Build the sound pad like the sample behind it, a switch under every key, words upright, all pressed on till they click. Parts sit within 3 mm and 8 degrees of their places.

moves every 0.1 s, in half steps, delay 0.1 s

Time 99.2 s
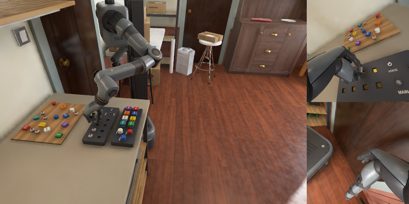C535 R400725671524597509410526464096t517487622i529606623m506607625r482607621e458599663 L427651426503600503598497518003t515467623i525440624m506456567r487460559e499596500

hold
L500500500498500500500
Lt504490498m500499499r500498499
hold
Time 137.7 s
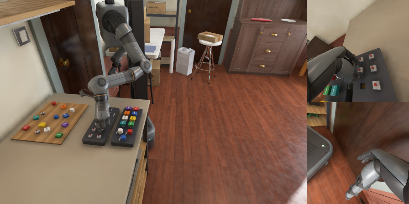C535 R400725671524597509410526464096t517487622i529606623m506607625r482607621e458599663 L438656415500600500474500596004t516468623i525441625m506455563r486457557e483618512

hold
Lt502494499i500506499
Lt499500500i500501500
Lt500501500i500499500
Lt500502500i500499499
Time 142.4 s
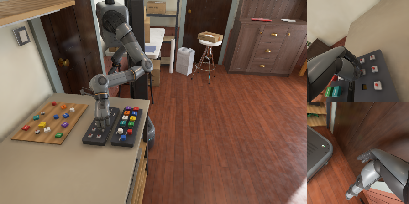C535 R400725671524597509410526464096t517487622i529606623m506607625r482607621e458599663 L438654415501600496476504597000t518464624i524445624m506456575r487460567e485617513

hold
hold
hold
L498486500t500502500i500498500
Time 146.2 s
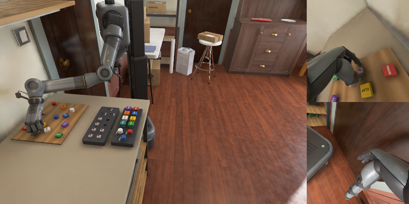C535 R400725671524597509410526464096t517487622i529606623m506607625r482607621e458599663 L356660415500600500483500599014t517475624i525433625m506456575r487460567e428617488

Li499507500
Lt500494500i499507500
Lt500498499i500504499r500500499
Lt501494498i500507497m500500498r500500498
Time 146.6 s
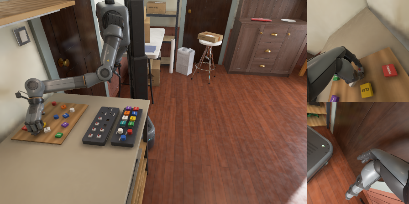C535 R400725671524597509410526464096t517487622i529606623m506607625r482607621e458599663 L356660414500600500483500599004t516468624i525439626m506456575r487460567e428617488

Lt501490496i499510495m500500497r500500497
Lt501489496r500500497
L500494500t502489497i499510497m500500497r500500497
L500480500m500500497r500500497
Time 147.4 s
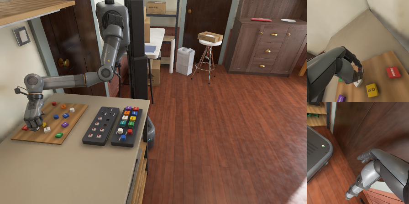C535 R400725671524597509410526464096t517487622i529606623m506607625r482607621e458599663 L360651415500600500483500599003t516467623i525440625m506456569r487460560e434617487

L591456511500498500500
L597468512m500500497r500499498
L600478513501498498500
L602486515m500499498r500499499
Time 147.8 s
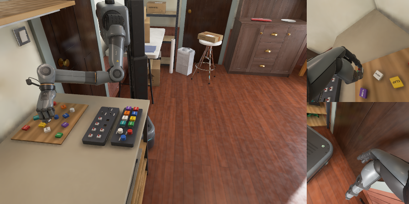C535 R400725671524597509410526464096t517487622i529606623m506607625r482607621e457599663 L380642417499600499482501598003t516467623i525440625m506456566r487459558e450620491

L604490514e583502530
L604494514500498500500e584498533
L604498512
L604504512
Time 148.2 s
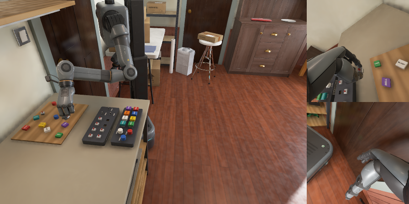C535 R400725671524597509410526464096t517487622i529606623m506607625r482607621e458599663 L402640420499600500481500598003t516467623i525440625m506455564r487458557e468620499

L602510513501498498500
L600514513
L597522512e563484559
L591530511500498500500e559480558
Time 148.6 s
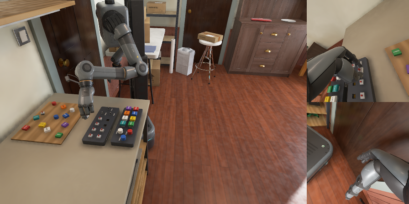C535 R400725671524597509410526464096t517487622i529606623m506607625r482607621e458599663 L424642423500600500480500598003t516467623i525440625m506455564r487458557e482618512

L572536510
L549542507t504490497i499511496m500500499r500499499
L527542502
L510532500
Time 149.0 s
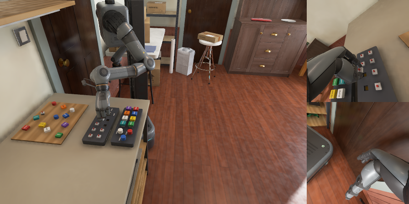C535 R400725671524597509410526464096t517487622i529606623m506607625r482607621e457599663 L439650425500600500479500598003t516467623i525440625m506455564r486457557e489616520

L500520500
hold
hold
hold
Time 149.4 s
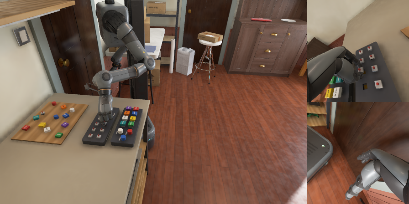C535 R400725671524597509410526464096t517487622i529606623m506607625r482607621e457599663 L439654425500600500479500598004t517468623i525440625m506455563r486457556e488616521

hold
L500504500500502500500
L500508500
L500510502500502500500
hold
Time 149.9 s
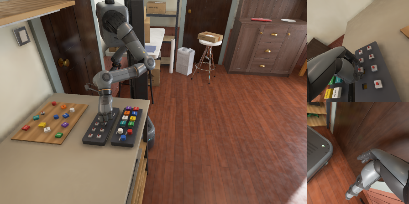C535 R400725671524597509410526464096t517487622i529606623m506607625r482607621e457599663 L439655425500600500480500598004t517468623i525440625m506455563r486457556e488616522

L500504500
hold
hold
hold
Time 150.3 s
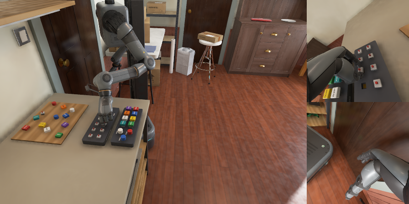C535 R400725671524597509410526464096t517487622i529606623m506607625r482607621e457599663 L439656425500600500481500598004t517468623i525440625m506455563r486457556e488616522

Lt501495499i500505498
Lt500499500i500501500
Lt500501500i500499500
Lt500502500i500498500
Lt500502500i500498500
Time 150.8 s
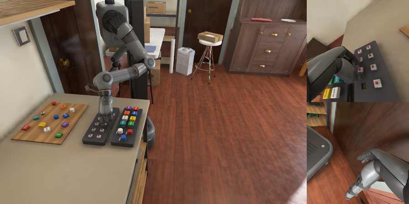C535 R400725671524597509410526464096t517487622i529606623m506607625r482607621e457599663 L439656425500600500481500598006t517469623i525438625m506455563r486457556e488616522

Lt500503500i500497500
Lt500504500i500497500
Lt500503500i500497500m500501505r500502504
Lm500500506r500501505
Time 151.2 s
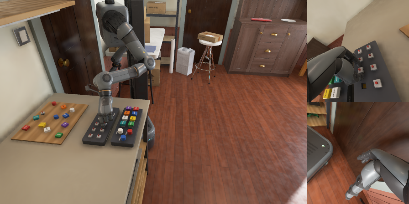C535 R400725671524597509410526464096t517487622i529606623m506607625r482607621e457599663 L439656425500600500481500598011t517473624i525435625m506455564r486457557e488616522

Lm500499507r500501505
L500492500498498499500m500500506r500501506
L500480500493494498500m500500505
L498476500492494500500m500501504r500501504
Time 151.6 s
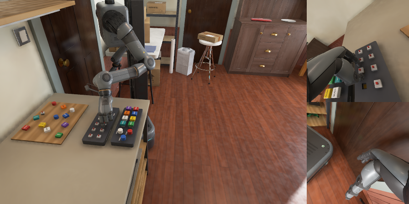C535 R400725671524597509410526464096t517487622i529606623m506607625r482607621e457599663 L439654425501600498479502598012t517473623i525434625m506456572r487459564e488616522

L499478502r500501503
L500484502
hold
L500498498
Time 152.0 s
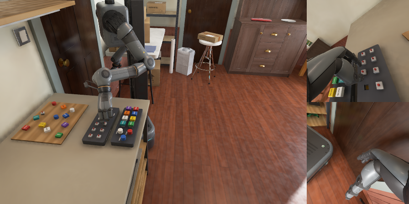C535 R400725671524597509410526464096t517487622i529606623m506607625r482607621e457599663 L439650425500600496477504597012t517473623i525434625m506456575r487460567e488616522

hold
hold
Lt500495500i499506500
hold
Li499506500
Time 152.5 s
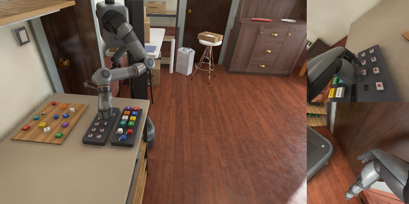C535 R400725671524597509410526464096t517487622i529606623m506607625r482607621e457599663 L439650425500600496477504597009t517472624i525437625m506456575r487460567e488616522

Lt500496500i499506499
Lt500496500
Lt500496500i500503500
Lt500499500i500501500
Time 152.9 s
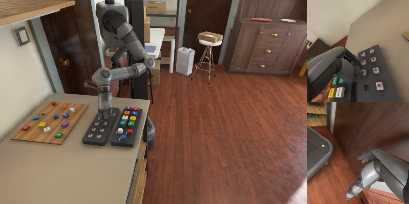C535 R400725671524597509410526464096t517487622i529606623m506607625r482607621e457599663 L439650425500600496477504597000t517466624i524443625m506456575r487460567e488616522

Lt501497499i500504499m500500498r500500498
L500504500t500499500i500501500m500500501r500499500
L500510500500498500500t501497499i500503499m500500499r500500498
L500514500i500502499m500500498r500500498
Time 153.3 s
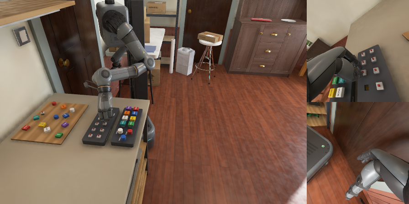C535 R400725671524597509410526464096t517487622i529606623m506607625r482607621e457599663 L439651425501600496477504597000t517464623i524446625m506456574r487460566e488617522

L500518500500498500500t500501500i500499500m500500501r500500501
L500520500t499501501i500497501
L500522500t499502501i500498501m500500502r500500502e502500501
L502526501t500498499i500502499m500500499r500500499e502498501
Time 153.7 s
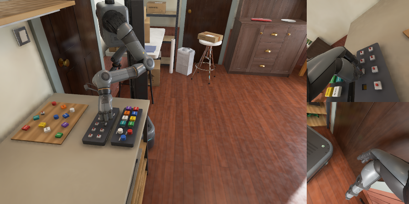C535 R400725671524597509410526464096t517487622i529606623m506607625r482607621e457599663 L439654425500600495476505597000t517464623i524445624m506456575r487460567e487617523

L505534503t501497499i500503499m500500497r500500497
L505538503
L502536501m500500497r500500497
L503538503
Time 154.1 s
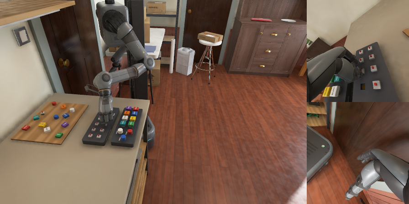C535 R400725672524597509410526464096t517487622i529606623m506607625r482607621e457599663 L439656425500600493476506597000t516463623i524446624m506456572r487460564e487617524

L503540503m500500497r500499498
L502532501
L502514500
L501500498
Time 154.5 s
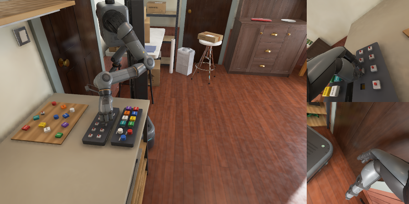C535 R400725672524597509410526464096t517487622i529606623m506607625r482607621e457599663 L439655425500600494476506597000t517463623i524445624m506456569r487459562e487617524

L501490498r500500499
L500486498
L500488500
hold
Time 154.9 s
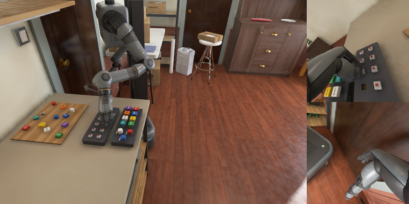C535 R400725671524597509410526464096t517487622i529606623m506607625r482607621e458599663 L439654425500600496476504597000t517462623i524447624m506456569r487459561e487617523

Lt499502501i500496501m500500506r500501505
hold
Lr500501505
L500496500t500504501i500495501
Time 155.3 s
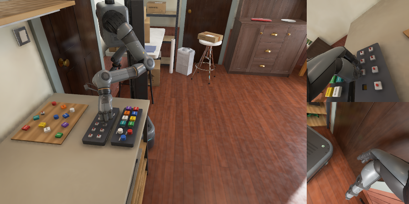C535 R400725671524597509410526464096t517487622i529606623m506607625r482607621e458599663 L439653425501600496476504597000t516463623i524444625m506456574r487460565e487617523

L498484500t501509500i501491500
L492470502500502500500t500511500i501489500
L465462510500512500500t500509500e504494481
L434458518502524500500
